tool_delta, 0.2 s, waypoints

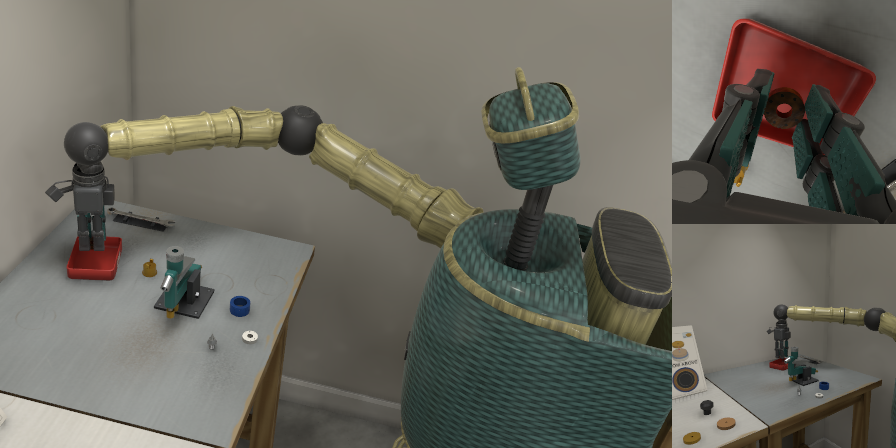R -412 959 1339, 0 100 0, -17 0 99, 28. Camera 1033, 7 54 84, 99 -13 0

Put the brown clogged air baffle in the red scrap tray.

R500501505500500500472
